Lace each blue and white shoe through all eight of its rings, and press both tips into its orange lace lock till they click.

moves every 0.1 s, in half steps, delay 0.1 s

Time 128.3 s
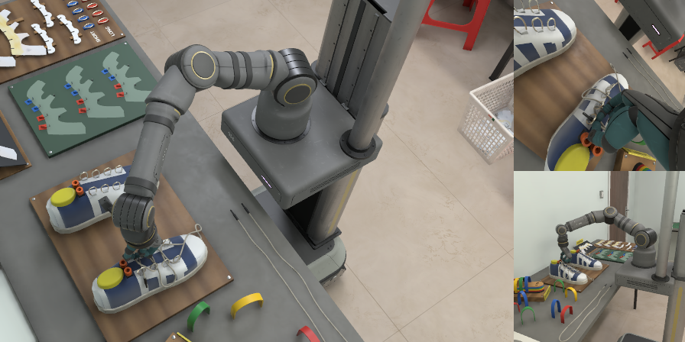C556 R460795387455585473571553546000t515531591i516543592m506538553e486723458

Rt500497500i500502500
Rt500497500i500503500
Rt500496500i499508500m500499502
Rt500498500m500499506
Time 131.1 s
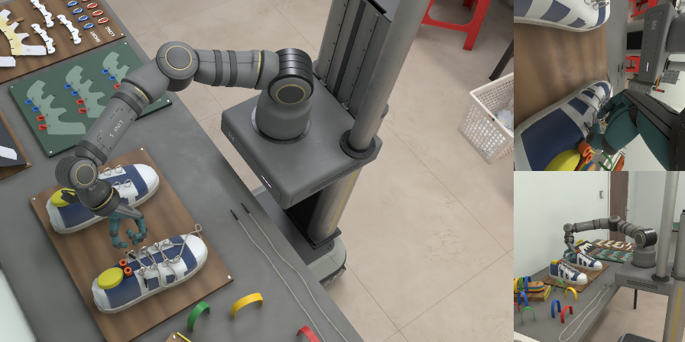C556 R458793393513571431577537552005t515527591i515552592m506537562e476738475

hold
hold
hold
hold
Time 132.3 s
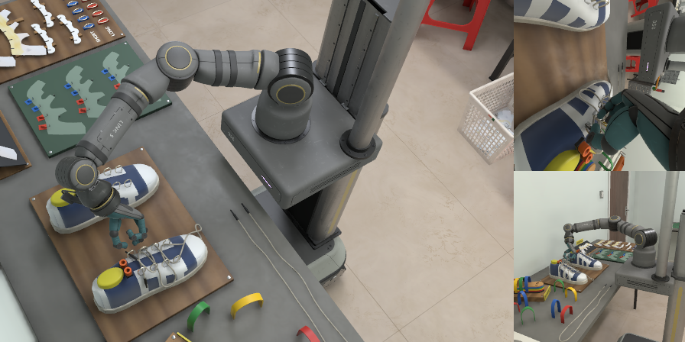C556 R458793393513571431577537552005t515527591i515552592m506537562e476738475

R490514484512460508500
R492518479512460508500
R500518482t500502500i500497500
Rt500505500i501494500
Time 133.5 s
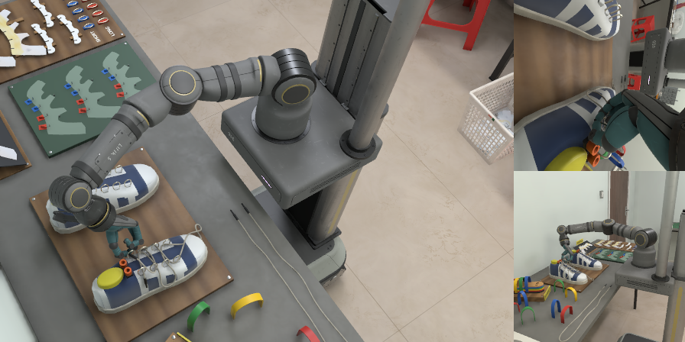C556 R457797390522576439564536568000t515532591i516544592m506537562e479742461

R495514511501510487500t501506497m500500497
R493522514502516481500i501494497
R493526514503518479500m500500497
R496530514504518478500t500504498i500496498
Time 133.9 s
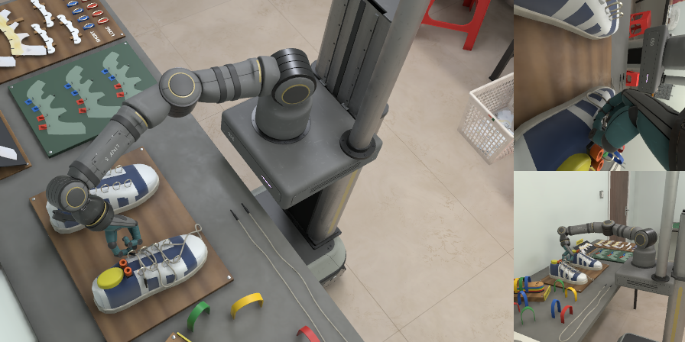C556 R456799391524575439569531565000t515533590i517543591m506537558e479744461

R498532510506518478500t500503499m500500497
R499530506504516482500i499497498
R499524506502512486500t500502499i500498499
R500516504502508492500t500501500i500499500m500500501
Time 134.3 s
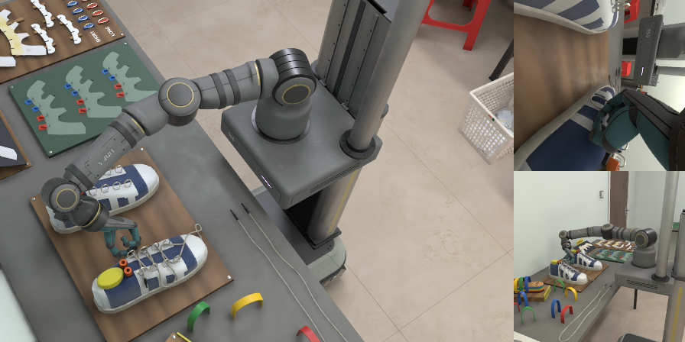C556 R456804393527574438579520558000t515532590i516543592m506537555e479750460

Rt500499500i501500500
R500502500501502498500i500501500
Rt500498500i500502500
Rt500497500i500504500
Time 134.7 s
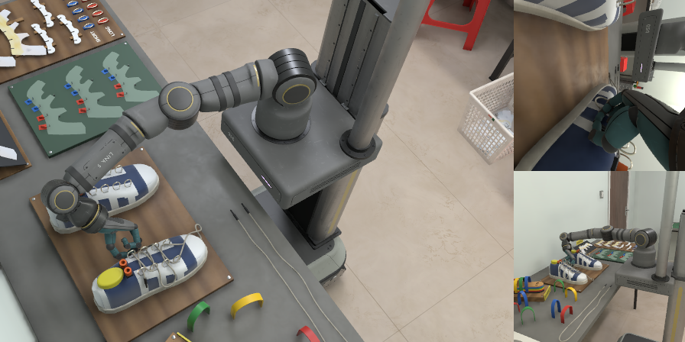C556 R456806394527573438582516555000t514531590i516544592m506537556e479752459

R499498502t500495500i499508500m500500503
Rt500497500m500500505
Ri499504500
Rm500500504
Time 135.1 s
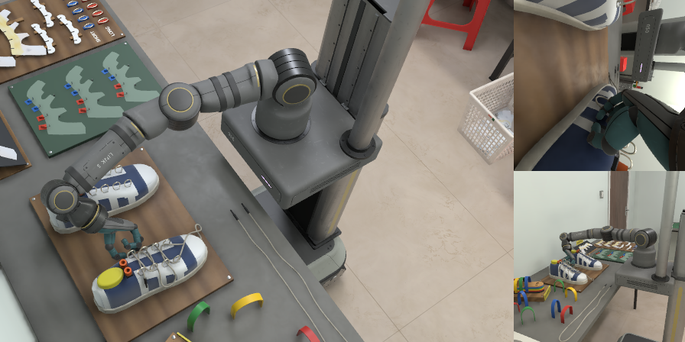C556 R456806394528573438582516555002t514528590i516549592m506537557e479752459

R499498502
R498490508
R496480514
R498468508
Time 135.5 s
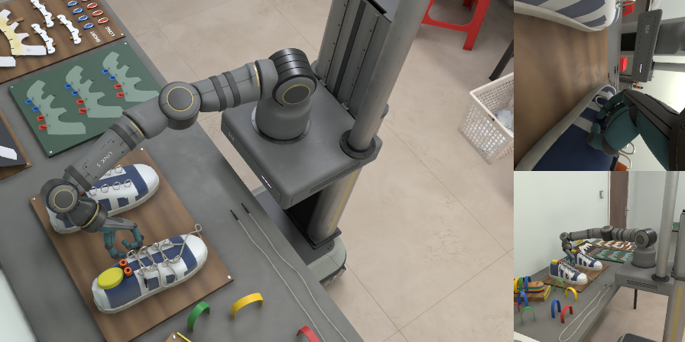C556 R456805394528573438582516555004t514527590i515552592m506537562e479752459

R503462499
R507462490
R510466489
R508478493
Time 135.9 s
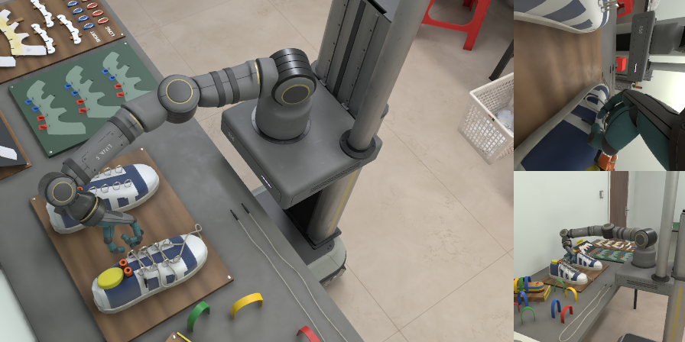C556 R456799394527573438582516555004t514527590i515552592m506537562e478749461

hold
hold
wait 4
R505500498485496489500
R511502496472494480500
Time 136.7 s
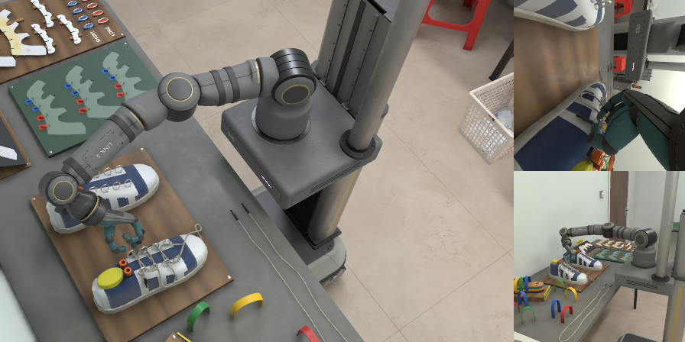C556 R457797393528573438582516555004t514527590i515552592m506537562e478748461

R512506493472496480500e497542507
R509510491t500503500i500497500e501528503
R506508492t500505500i500495500e501518498
R503504495498500499500i500495500e502506496
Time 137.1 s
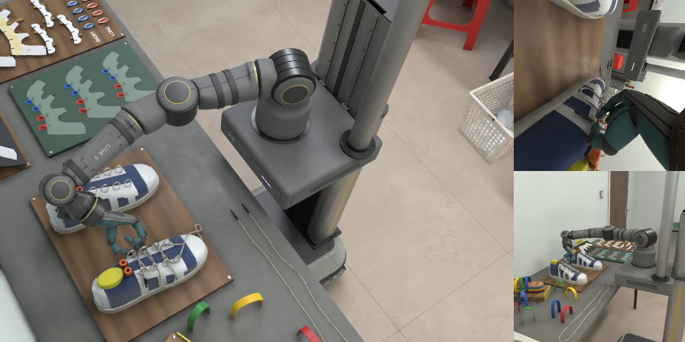C556 R459798392536561430582515555004t514528590i515551592m506537562e478753462

Rt500504500i501495500e501502498
Ri501495499
Rt500503500i501495499
Rt500503500i500495499
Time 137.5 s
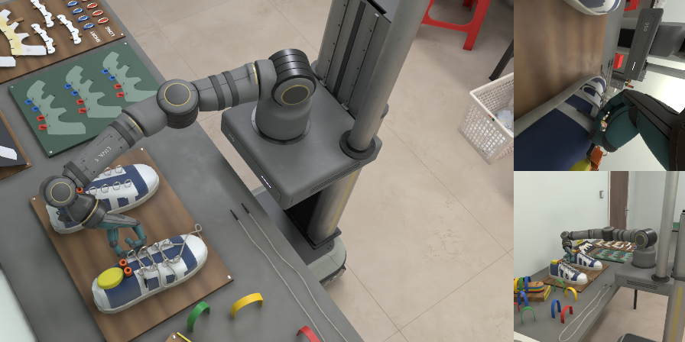C556 R459799391536561429582516555000t514532591i516546592m506537562e478754462

Rt500504500i500495499
Rt500500499i500497498
Rt501509494i502490493m500500499
Rt503517489i504484487m500500497
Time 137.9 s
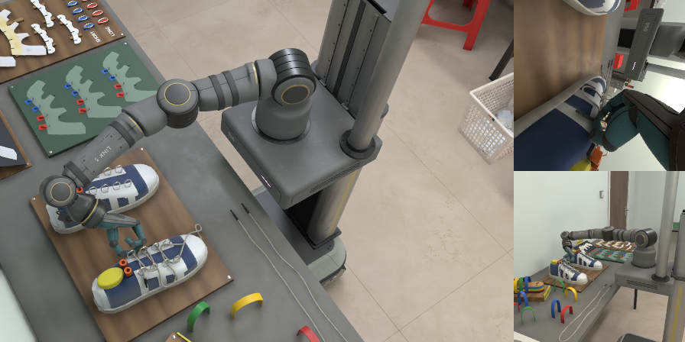C556 R459799391536561429582516555000t514532592i516544593m506537562e478753462

hold
R498498504503500504500t501512493i502489492m500500497
R494492508521504516500i502490494m500500497
R486486516539508534500
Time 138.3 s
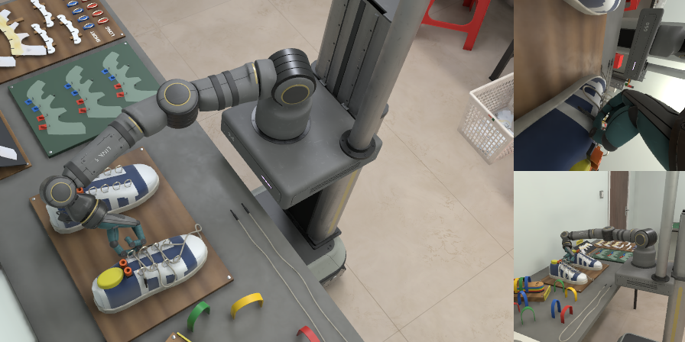C556 R459799391536561429582516555000t515534590i516542591m506537559e478753462

R479478526556514546500m500500497
R472472536561516553500i502490493
R464458549563516554500t502513492m500500498
R453448562560516550500t502514491i502489492m500500498
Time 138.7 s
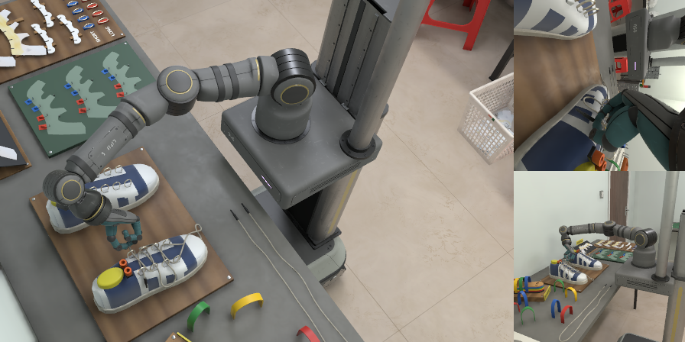C556 R455796395515584448581520555000t514533591i516542591m506537556e478743464

R450446569549514541500t503516489i503487490m500500498
R452452570537510530500t503518487i503485488
R466460555524498520500t504520485i504483486m500501499
R480462533519482511500
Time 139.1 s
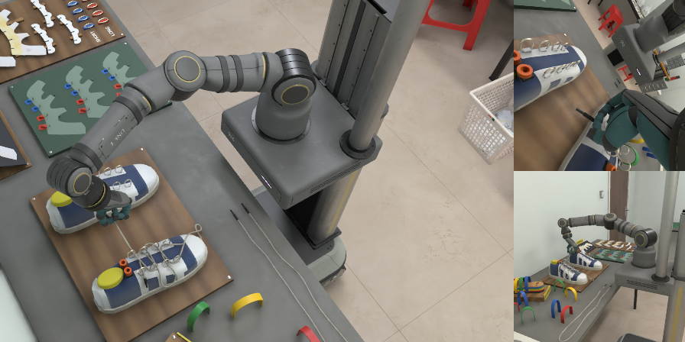C556 R447789405489596473580524555000t514533591i516542591m506537554e480732464

R498464508514456502500t504521485
R509462491514432498500t504521484i505482485
R517462482514412493500t504522484
R520462476515402492500i505482484e534474447
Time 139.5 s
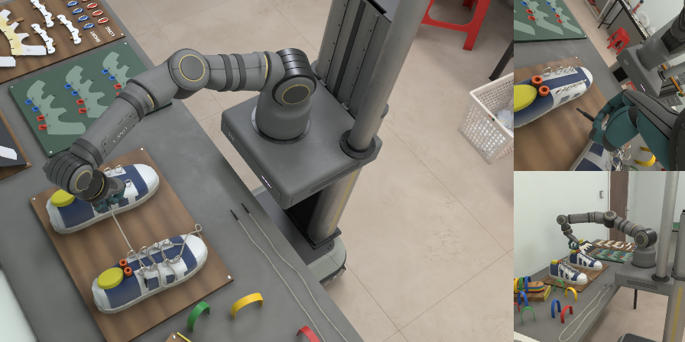C556 R444782411487598482566522572000t514533591i516542591m506538553e482729461

R521470474516400490500t504522483i505481484e540466448
R520476472517402488500t504523481i505480482e540468452
R515482472518406484500e538482452
R513486473521410479500e535496448
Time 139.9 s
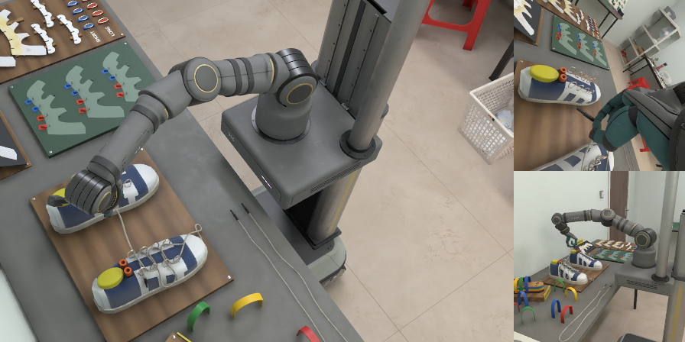C556 R448777407502599488515512598000t515534591i516542591m506538553e488725452

R509490471523414475500e535506448
R510492469524416473500
R510494469525416474500t503521485i504482486m500500499
R510498469524416476500t503517488i504486489
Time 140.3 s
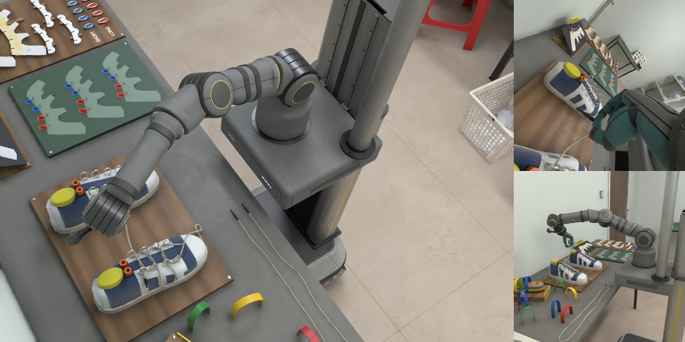C556 R451775402517598506465501593000t515534591i516542591m506538553e494725443

R509498471524414476500t502513492i502489492
R507500470526416477500t502514491i503488491
R507500470532418480500
R508502468539420483500t503516489i503486489
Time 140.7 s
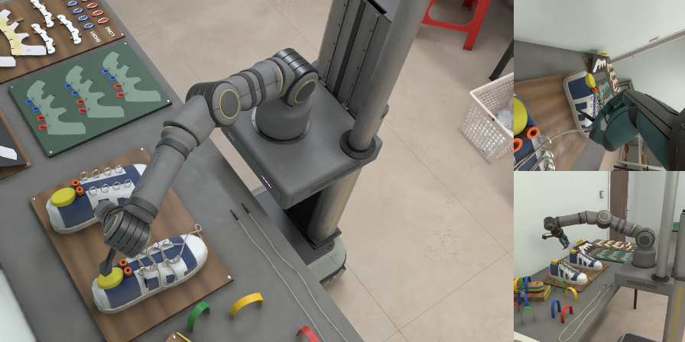C556 R453774397521593531423496564000t514533592i516542592m506538552e498725439

R508504468544422487500t503518487i504485487
R507506470544422490500t503520486i504484486
R505508471546422491500t503521485i504483485
R505510471546422491500t504522484i505482484
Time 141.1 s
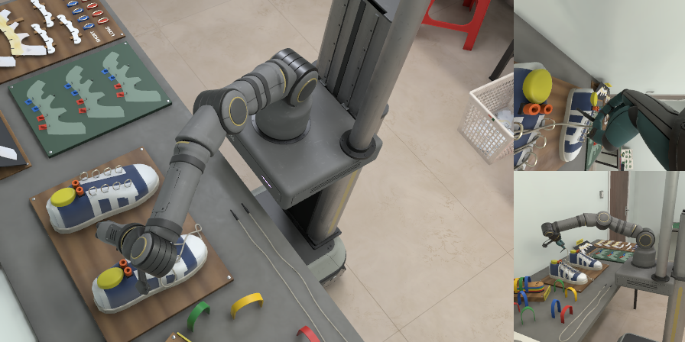C556 R454775393507580560402494521000t515533591i516542591m506538552e502726435

R507512470548422496500t504523482i505480482
R506516472550422501500t504521484i505482484
R506518472550424510500
R505522476546432515500t503517488i504485488
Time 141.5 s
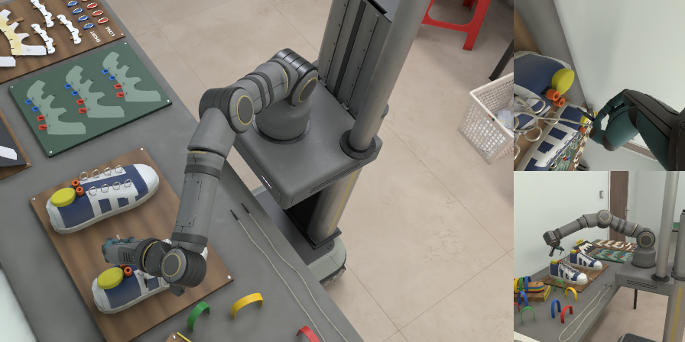C556 R454776388476560577404497473000t515534591i516542591m506538552e504723435

R503516484532454513500t502513492i503489492
hold
hold
R497500501
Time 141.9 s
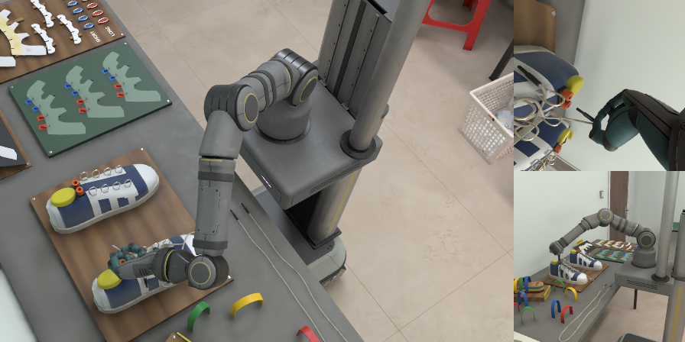C556 R454778385448540576417500444000t514534592i516542592m506538552e506721435

hold
Rt502514491i503488491
hold
Rt502515490i503487490
hold
Rt502516490i503486490
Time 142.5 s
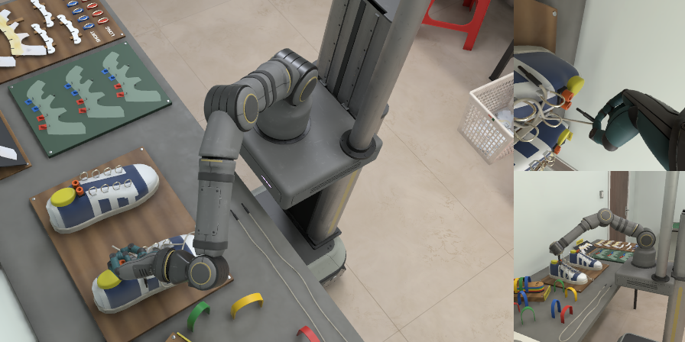C556 R454779385448540576417500444000t514534592i516542592m506538552e506721435

Rt502516489i503486489
Rt503517489
Rt503517488i504485488
R498498504
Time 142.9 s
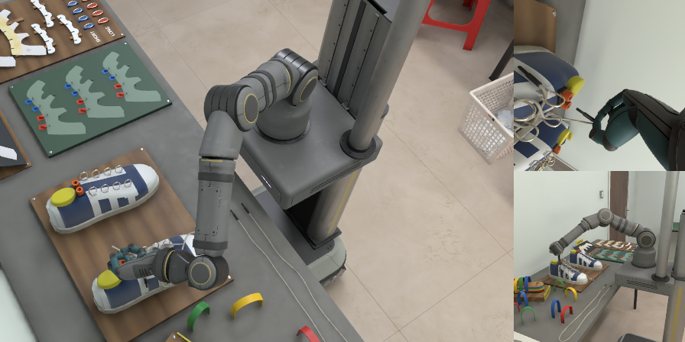C556 R454779385448540576417500444000t515534592i516542592m506538552e506721435

hold
hold
hold
R499508502518502524500
R500516500533506547500
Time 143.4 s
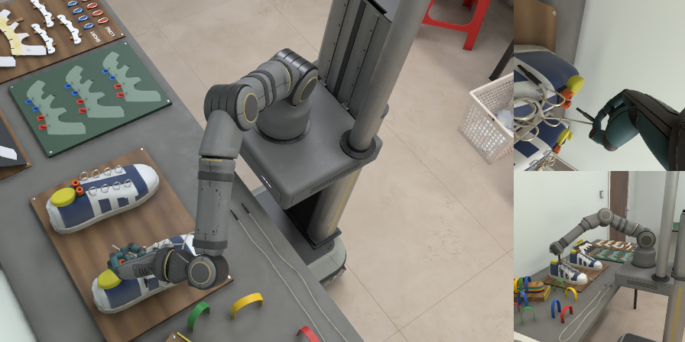C556 R454778385448540576417500444000t514534592i516542592m506538552e506721435

R503522499535506547500t503518487i504484487
R503518499522504533500t504520485i505483485
R501514503511500514500t504521484i505482484
R498514504506498501500t503520486i504483486
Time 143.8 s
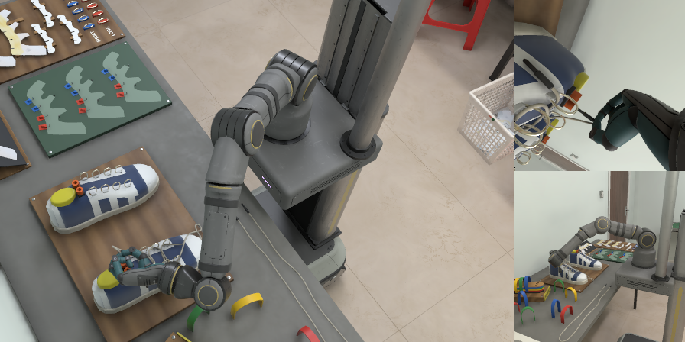C556 R454781385445514582417490445000t514534592i516542592m506538552e510732427

R497512501519496474500t502516490i503486490
R496508498532494451500t502513492i503489492
R496508498536492446500
R496510500527494457500
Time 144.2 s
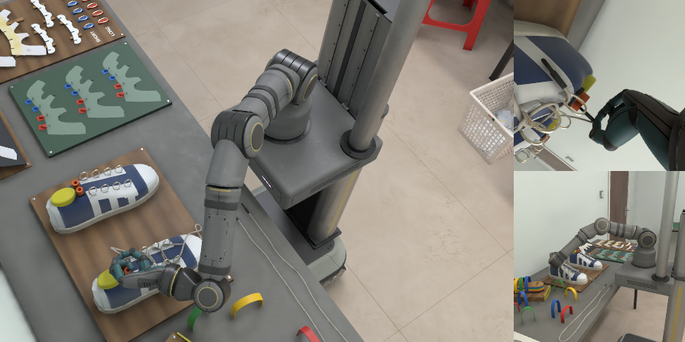C556 R454783385444511582417504444000t514534592i516542592m506538552e510732428

R497516501516496476500t502514491i503488491
R497518501t503516489i504486489
R499522502t503519487i504484487
R499522502t504520485i505482485
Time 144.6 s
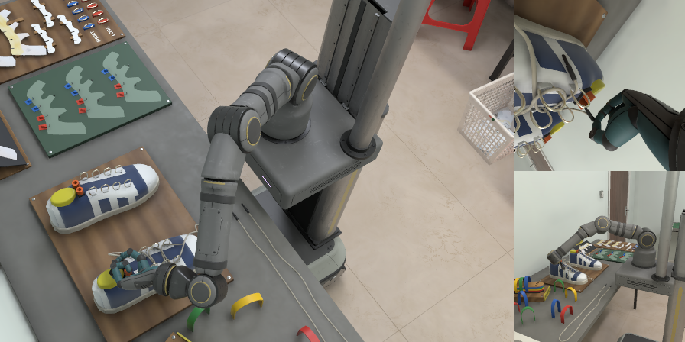C556 R453784385444511582422526443000t514534592i516542592m506538552e508731429

R499518502t504522482i505481482
Rt505524480i506479480
hold
hold
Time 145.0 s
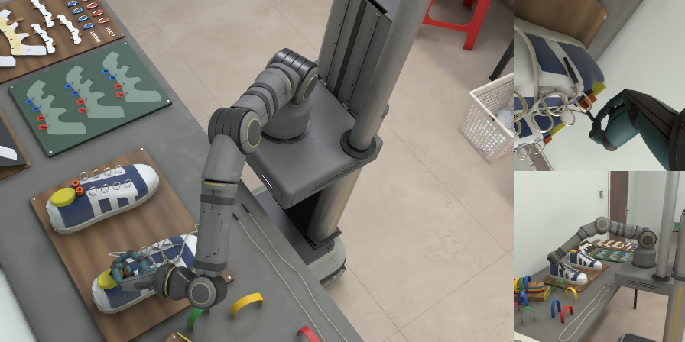C556 R453785384444511582422526443000t515534592i516542592m506538552e508732428

hold
R499508502
R499500502i505480481m500500501
R499498502t503517486i504486487
Rt501504495i501499496m499499503
Rt500494499i499509500m499499508
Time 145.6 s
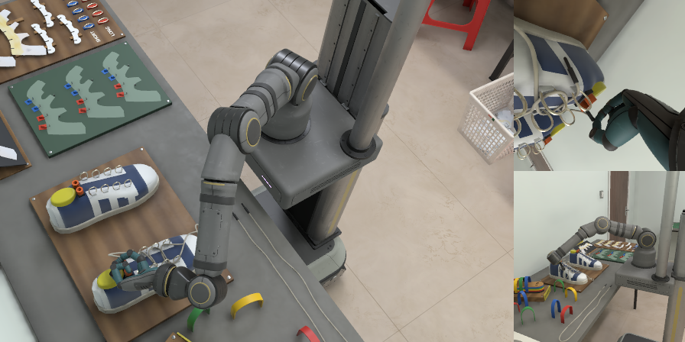C556 R453785384444511582422527443000t515534592i516542592m506538553e508731429

Rt500492499i498510500m500499506
Rt500491500i498511501m500500504
Rt500495500i498509501m500500502
Rt500499501i499502501m500500502
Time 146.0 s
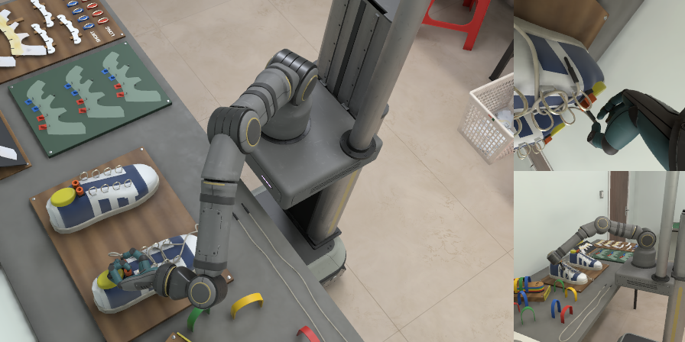C556 R453785384444511582422527443002t514529590i515550591m505537559e508731429

R500498500i500498500m500500503
R507496490
R516496476496500498500
R530498463485502499500
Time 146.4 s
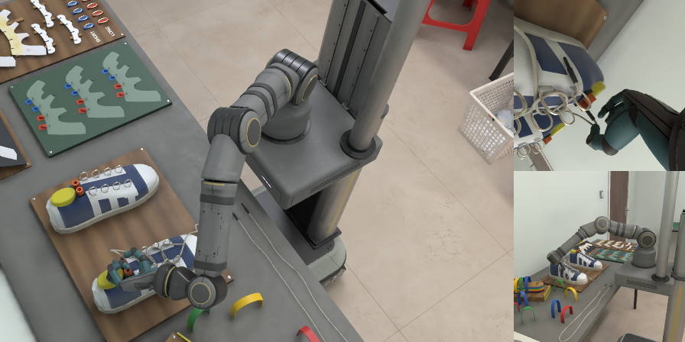C556 R453784384444511582422527443006t514526591i515553592m505537562e509732429

R541500455467502500500
R548504459440504501500
R550510468419506499500
R541526488415508498500
